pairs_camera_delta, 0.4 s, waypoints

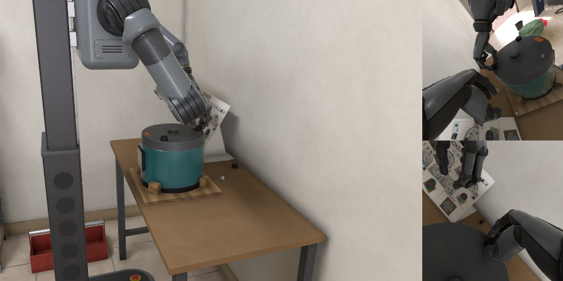R -52 -61 1530, -5 94 33, 80 -16 57, 17, tips 16 30 123, 25 63 125, 6 64 124, -14 43 57. L -105 -153 1675, -5 94 32, -52 -30 80, 29, tips 17 -24 123, 26 -70 125, 6 -69 124, -13 -40 67. Base. Camera 682, 5 -94 -33

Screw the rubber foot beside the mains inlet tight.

R: position x=-2 y=-1 z=+2 rotation rx=-1.8 ry=+30.5 rz=+10.6 grip=-15 thumb thumb_x=+5 thumb_y=+18 thumb_z=-6 index index_x=-1 index_y=-10 index_z=-3 middle middle_x=+0 middle_y=-9 middle_z=-3 ring ring_x=+0 ring_y=+0 ring_z=+0 | L: position x=-1 y=+0 z=+0 rotation rx=+0.0 ry=+0.0 rz=-0.1 grip=+1 thumb thumb_x=+0 thumb_y=+0 thumb_z=+0 index index_x=+0 index_y=+1 index_z=+0 middle middle_x=+0 middle_y=+0 middle_z=+0 ring ring_x=+0 ring_y=+0 ring_z=+0 | base forward=+0 left=+0 turn_left=+0.0
